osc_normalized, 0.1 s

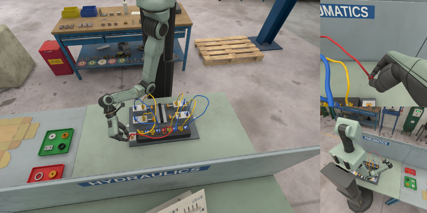R 554 -162 170, 8 54 -84, 99 -13 2, 0, tips 18 44 148, 22 69 150, 8 54 75, -13 52 67. Base. Camera 973 75 1033, -62 -4 -79, -5 100 -1

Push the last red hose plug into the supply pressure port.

[-0.091, -0.003, -0.056, 0.145, -0.017, -0.013, 1.00, 0.000, 0.000, 0.000, 0.000, 0.000, 0.000, 0.000, 0.000, 0.000, 0.000, 0.000, 0.000, 0.000, 0.000, 0.000]
